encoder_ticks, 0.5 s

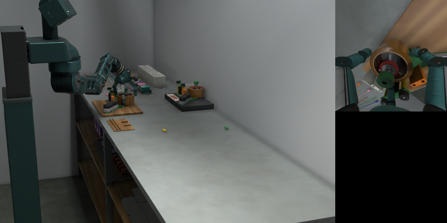R joints -61 68 47 -34 -77 -129, 465 554 859, 14 15 -98, -98 -14 -16, 102, tips 0 -59 152, 51 29 152, -51 30 153. Torso joints 456. Base. Camera -155 -2062 1526, 30 91 -27, 95 -31 0
1355,2822,2580,1664,1169,581,102,0,-59,152,51,29,152,-51,30,153,456,0,0,2048

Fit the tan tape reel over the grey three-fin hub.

1353,2846,2597,1667,1134,559,104,0,-60,152,52,30,152,-53,31,153,456,0,0,2048
